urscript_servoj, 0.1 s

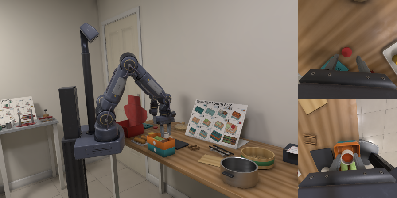R joints -2 25 -6 113 -25 44 84, 416 -239 133, 0 1 -100, -93 -37 0, 40. L joints 0 42 -18 95 -11 40 -25, 490 305 65, 0 0 -100, -33 -94 0, 58. Torso joints 590. Base. Camera 51 -1419 559, 22 96 -16, 97 -23 -5
servoj([-0.0419, 0.4403, -0.0980, 1.9643, -0.4425, 0.7698, 1.4728]) # right
rq_move(161) # right
servoj([0.0003, 0.7352, -0.3228, 1.6528, -0.1888, 0.7068, -0.4368]) # left
rq_move(121) # left
set_torso([0.590])
set_base([0.000, 0.000, 0.0000])

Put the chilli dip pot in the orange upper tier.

servoj([-0.0357, 0.4677, -0.1062, 1.9701, -0.4508, 0.7343, 1.4768]) # right
rq_move(164) # right
set_base([0.000, 0.000, 0.0001])
